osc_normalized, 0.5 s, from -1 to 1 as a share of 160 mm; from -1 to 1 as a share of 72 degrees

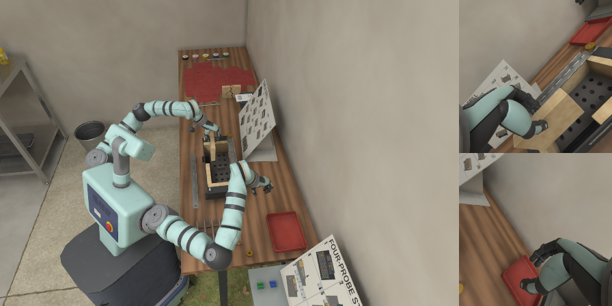R 459 -449 1080, 0 0 -100, 88 -48 0, 32, tips 13 17 105, 20 62 105, 5 62 105. L 559 -78 1071, -4 3 -100, -76 65 5, 14, tips 13 -26 104, 19 -53 105, 6 -53 105. Base. Camera -145 -825 2026, 52 47 -72, 67 -74 0

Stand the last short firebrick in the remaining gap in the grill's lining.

[0.000, 0.000, 0.000, 0.000, 0.000, 0.000, 0.19, 0.000, 0.000, 0.000, 0.000, 0.000, 0.000, 0.000, 0.000, 0.000, 0.007, 0.024, -0.153, 0.012, 0.005, 0.007, 1.00, 0.000, 0.000, 0.000, 0.000, 0.000, 0.000, 0.000, 0.000, 0.000, 0.000, 0.000, 0.000]
